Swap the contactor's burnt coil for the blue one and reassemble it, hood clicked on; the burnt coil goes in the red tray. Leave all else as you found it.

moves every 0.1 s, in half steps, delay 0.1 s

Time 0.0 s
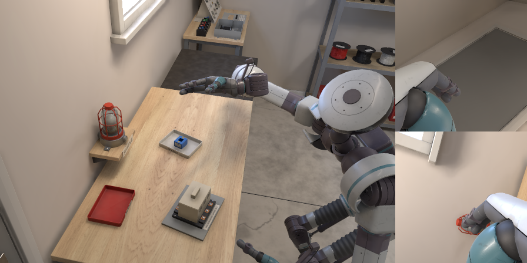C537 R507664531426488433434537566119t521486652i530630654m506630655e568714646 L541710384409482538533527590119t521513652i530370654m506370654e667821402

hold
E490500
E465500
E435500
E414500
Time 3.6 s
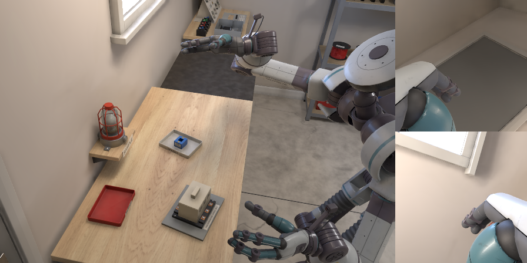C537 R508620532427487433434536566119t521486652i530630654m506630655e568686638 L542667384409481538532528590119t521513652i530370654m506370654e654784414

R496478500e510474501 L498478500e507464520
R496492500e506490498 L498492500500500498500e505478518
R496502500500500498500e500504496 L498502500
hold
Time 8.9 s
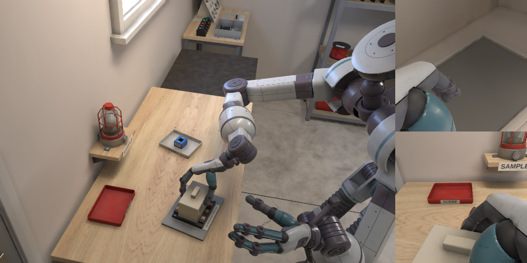C537 R512744470478585451409500541071t521512653i530604654m506605654e557708600 L541662385409482538533528590119t521513652i530370654m506370654e655777418

hold
R500500498
R500498498t504547489i500465494m501481497
R500486498t504544490i500467494m501482497
R502470498t503540492i500470495m501484497
R502448498t503537493i500473496m501485497
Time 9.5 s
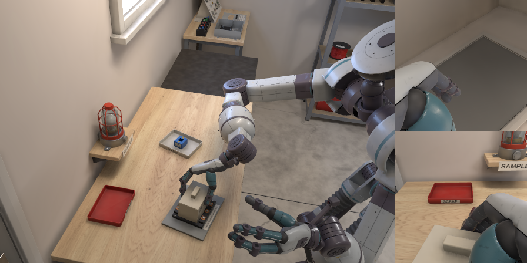C537 R512744470479585451409500541071t521512653i529604654m505604655e557708600 L541663384409482538533528590119t521513652i530370654m506370654e655777418

R502432502t503534495i500475497m500487498
R500418504t502532495i500477497m500488498
R492406506t502531496i500478498
R461432518t502530496
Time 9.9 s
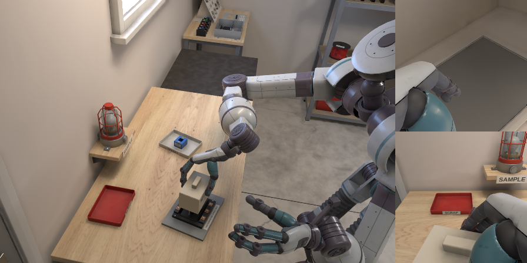C537 R512728470478584451409500541072t521512653i530603654m506604654e555702599 L541662384409482538533528590119t521513652i530370654m506370654e655777418

R430476534t503535495i499476497m500487498
R409512547t503541493i499472496m500486498
R405532551t504546490i499469494m500484497
R405542551t504547490
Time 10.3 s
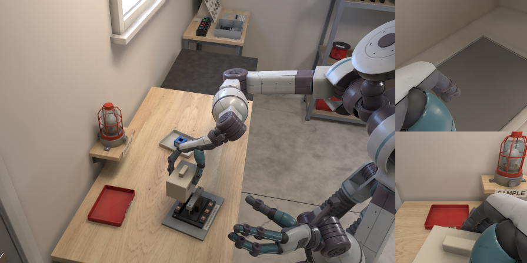C537 R497724477479585451409500541071t521511653i529603655m505604654e555696604 L541663384409482538533528590119t521513652i530370654m506370654e655777418

R407546547
R420556542500500502500t504546490i500469495
R436572535t504545491i500470495m501485497
R463582520t503542492i500471496
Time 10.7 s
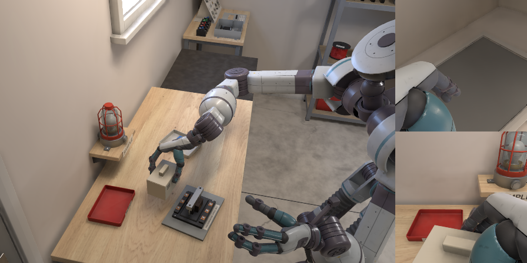C537 R479734487479585452408500540071t521511653i529603654m505604654e557699609 L541662384409482538533528590119t521513652i530370654m506370654e655777418

R486580507t503540493i500473496m501486498
R500564500t503538493i500474496m501487498
R502544500t503537494
R502522500i500475497
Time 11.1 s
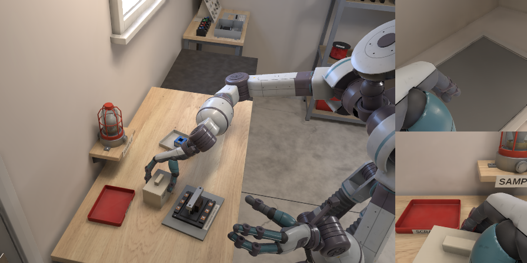C537 R476749488479585451408500540071t521511653i530603655m506604654e559705610 L541663384409482538533528590119t521513652i530370654m506370654e655777418

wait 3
Rt501529497i499480498m500490499
R500502500t500510500i500493500m500497500
Rt500499500i500501500m500501500
hold
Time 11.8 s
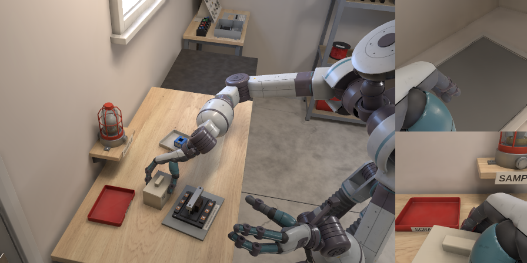C537 R476750489478585451409500540072t522511653i530603655m506604655e560707610 L541663384409482538533528590119t521513652i530370654m506370654e655777418

Ri500501500m500501500
R500498500t499500500i500501500m500501500
R500478500t500498500i500503500m500503500
R500450500t500493500i500507500m500507500
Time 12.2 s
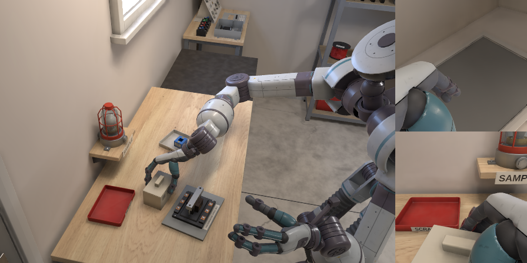C537 R476750489478585452409500540077t522508653i530606655m506606655e560707610 L541663384409482538533528590119t521513652i530370654m506370654e655777418

R502422498t500492500i500509500m500509500
R510414497t500495500i499505500m500505500
R530424494508500496500t500499500i499501500m500501500
R551446489516500495500t500501500m500498500
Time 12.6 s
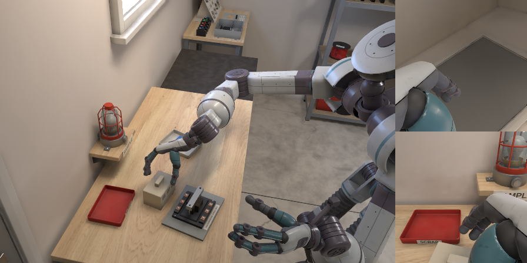C537 R478734488478585452409500541092t522501653i530614655m506614655e558701610 L541662384409482538533528590119t521513652i530370654m506370654e655777418

R573472480524500493500t500505500i500495500m500495500
R587492475530502492500t500508500i500492500m500492500
R595502475533502490500t500510500i500490500m499490500
R597504475533500490500t499511500i500490500m499489500e475464441
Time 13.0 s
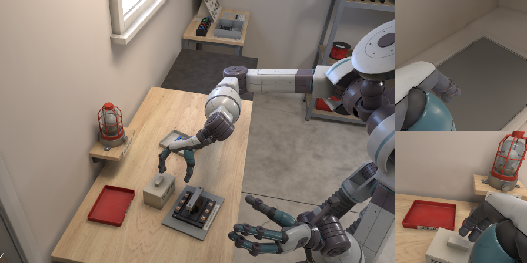C537 R494729485482593467409497541079t522507653i530607655m506607655e554694605 L541663384409482538533528590119t521513652i530370654m506370654e655777418

R595506475533500490500t499510500i500489500m500489500e471432434
R591504477533500490500t500510500i500489500m500489500e472406432
R575504482526500491500t500509500i500495500m500495500e479408439
R557504487520502493500t500502500i500495500m500496500e487430451
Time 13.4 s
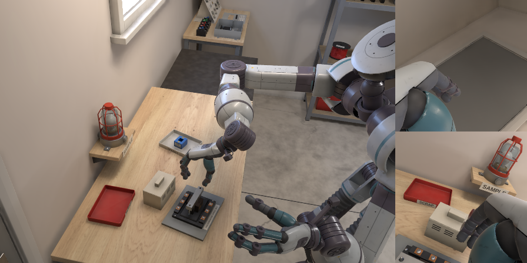C537 R513730481488598488409494541053t521520653i530594655m506594655e549682593 L541662384409482538532528590119t521513652i530370654m506370654e655777418

R530504494512502495500t500502500e492460470
R510502499m500498499
Rt501512498i500492499m500495499
Rt500503500i501500500m500499500
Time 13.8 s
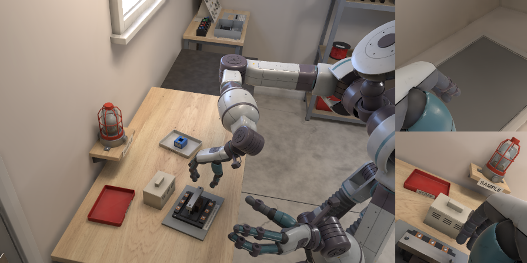C537 R519731480490599495409493541047t521523653i529590655m506591654e547672586 L541663384409482538533528590119t521513652i530370654m506370654e655777418

R500502496i500499500m500499500
R489512481t499500500i500498500m500497500e497486484
R478524469t500505500i500492500m500493500e496476468
R470532460t500509500i500490500m500490500e496488460
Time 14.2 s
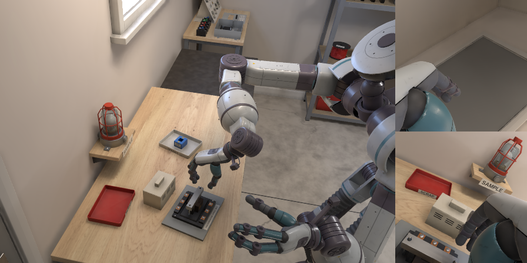C537 R517733478490599495409493541039t521528653i530586655m506587654e547671584 L541662385409482538533528590119t521513652i530370654m506370654e655777418

R470538458500498500500t500510500i500490500m500490500e496508460
R478542467t500510500i500495500m500495500
R487538477498500500500t500503500i500496500m500495500
R495520490t500503500i500499500m500500501
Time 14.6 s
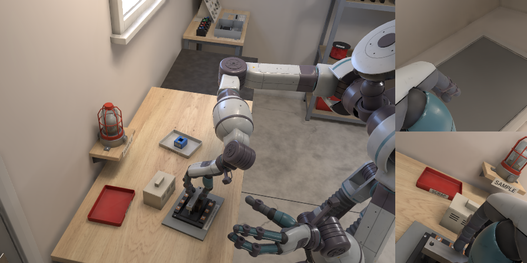C537 R512740470491599495409494540018t521538653i530577655m506577654e546671576 L541663384409482538533527590119t521513652i530370654m506370654e655777418

R500510496t501507498i500494498m500498499
Rt502521493i500486495m500494497
Rt504531488i499479492m501490495
Rt503528490i499480493
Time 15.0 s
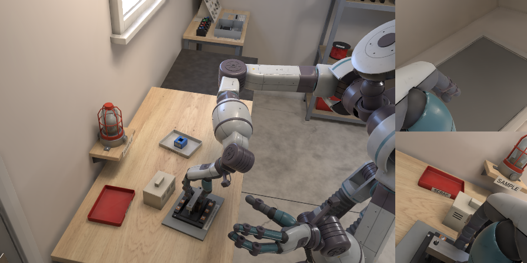C537 R512742469491599495409494541016t521540653i530576655m506577654e546673574 L541662385409482538533528590119t521513652i530370654m506370654e655777418

Rm501490496
hold
Rt503526491
R500494500t503525492i500482494m500491497
R500476500t503523492i500483494m500492497
R502454500t503522492
R505432510t503520493i499485495m500493497
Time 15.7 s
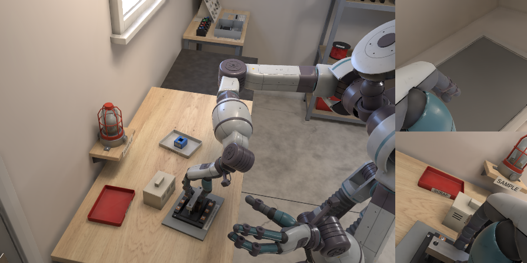C537 R511741469491599494409494541016t521539653i530576655m506576654e546672575 L541663384409482538533528590119t521513652i530370654m506370654e655777418

R511428525t502519494i499486495
R525456557t502519494m500494497
R537490588
R542512604
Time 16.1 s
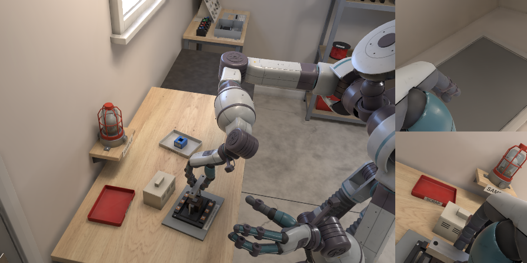C537 R514729474490599494409494541016t521539653i529576655m506576654e546666581 L541663384409482538533528590119t521513652i530370654m506370654e655777418

R542514606
R545516603t502521494i500485495
R545518601
R543528596
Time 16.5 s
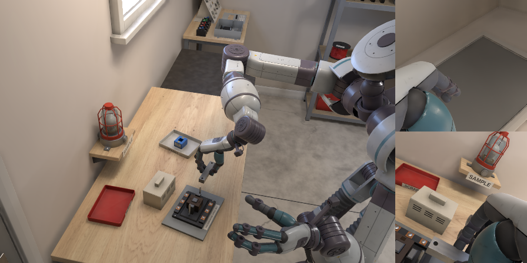C537 R523731496490599494409494541016t521539653i529575655m505576654e551667602 L541663385409482538533528590119t521513652i530370654m506370654e655777418

R539542590
R527570562t503520494i500486495
R514592533
R506596508t503518494i499487495m501494498
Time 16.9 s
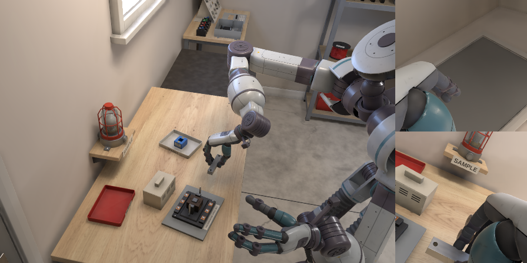C537 R531741514490599494409493541016t521539653i530575655m505576654e558672619 L541662385409482538533528590119t521513652i530370654m506370654e655777418

R500582500i499487496
R500558498
R502538500t503520494
R502518500i500486495
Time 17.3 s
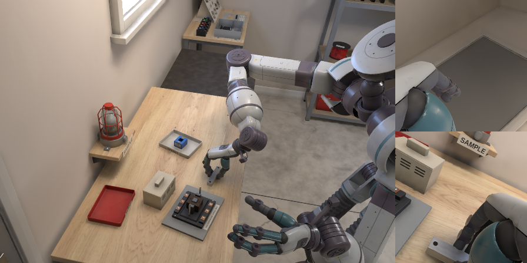C537 R531758515491599495409494541017t521539653i530575655m506576654e558681619 L541663384409482538533528590119t521513652i530370654m506370654e655777418

hold
hold
hold
Rt502515496i499490497m500495498
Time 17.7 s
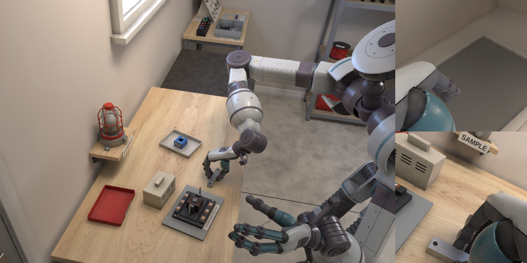C537 R532760515491599494409494541016t522539653i531575655m506576654e558682618 L541662384409482538533528590119t521513652i530370654m506370654e655777418

Rt501505499i500496499m500498499
Rt500499500i500501500m500501500
R500498502
R500478500t500499500i500501500m500501500
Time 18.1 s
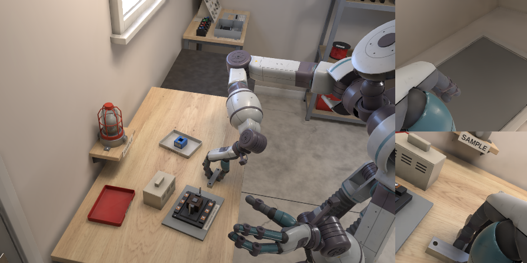C537 R532760515491599494409494541019t522537653i531577655m506577654e558682618 L541663384409482538533528590119t521513652i530370654m506370654e655777418

R498454496498500500500m500501500e500472506
R495442482492498502500t500498500i500503500m500503500e500470506
R488442465484498505500t500494500i500508500m500506500e500480506
R483450451476500507500t500491500i500510500m500509500e498492500
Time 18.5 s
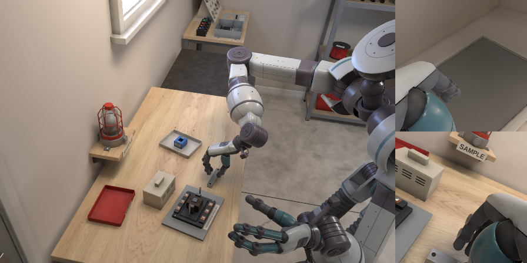C537 R531751512490599490409494540023t521536653i531579655m506580654e558678619 L541662384409482538533528590119t521513652i530370654m506370654e655777418

R477452439468500508500t500489500i499511500m500511500e498498498
R477456435465498510500t500489500i499511500m500511500
R477456435465498510500t500489500i500511500m500511500
R477456435467498510500t500492500i500508500m500508500
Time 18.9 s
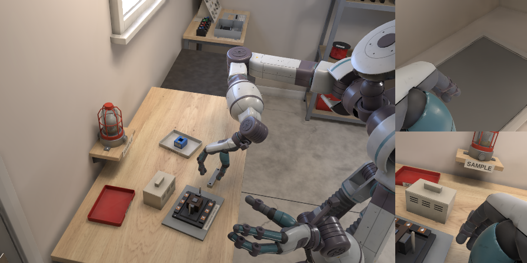C537 R526741499484594469409497540049t521523653i530593655m506593655e558678619 L541663384409482538533528590119t521513652i530370654m506370654e655777418

R477460439469498510500
R483468449474500509500
R488478463480500507500
R493486480488500503500
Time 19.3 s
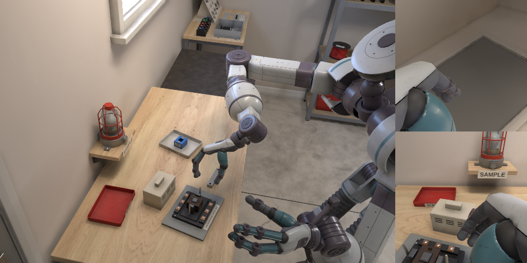C537 R522733486478585451408500540061t521517653i530599655m506599655e557680616 L541663384409482538533528590119t521513652i530370654m506370654e655777418

hold
hold
hold
R489516483
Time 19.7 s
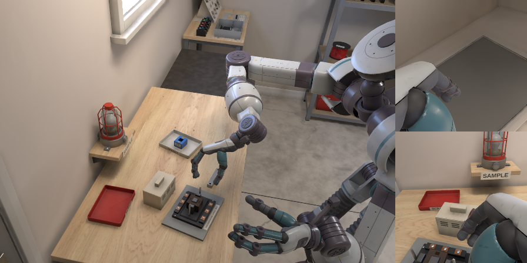C537 R521732485478583448408500540061t521517653i530599655m506599655e557681616 L541662384409482538533528590119t521513652i530370654m506370654e655777418

R478530467
R468542454500500502500
R465546450
R472546456
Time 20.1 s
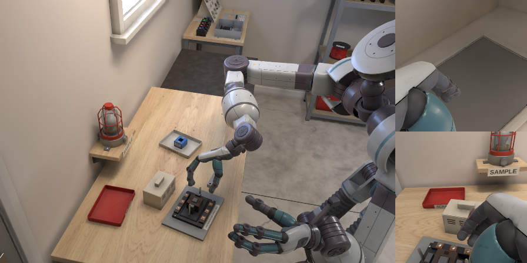C537 R516738478477583448408500540061t521517653i530599655m506599655e555684610 L541663384409482538533528590119t521513652i530370654m506370654e655777418

R482544467t500503500i500498500m500498500e492520466
R487540477t500507500i500494500m500495500e495518474
R491536481m500491500e497518480
R497524490t500505500i500494500m500495500
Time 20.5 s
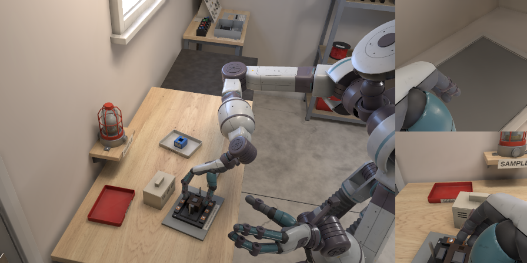C537 R512747471477583448408500540054t521521653i530595655m506596655e553689602 L541662384409482538532528590119t521513652i530370654m506370654e655777418

R498508496t500504500i500494500m500495500
Rt500504500m500501500
Rt501515497i500489497m500494498
Rt503531491i500479494m500489496
Rt503535489i500476493m500487496
R500494500t503532491i499478494m500489497
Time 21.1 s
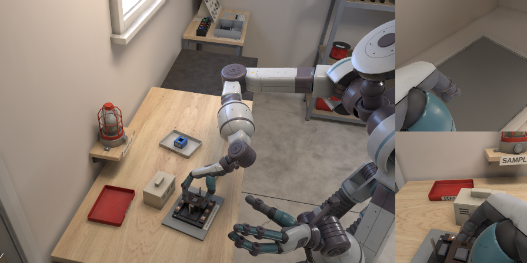C537 R512749470477582448408499540044t521526653i530590654m506591654e552691600 L541663384409482538533528590119t521513652i530370654m506370654e655777418

R500474500t503530492i499478495m500488497
R500454500t503528493i499480495
R500432500t503525494i500482496m500490498
R496424502t502521496i500485497m500492499
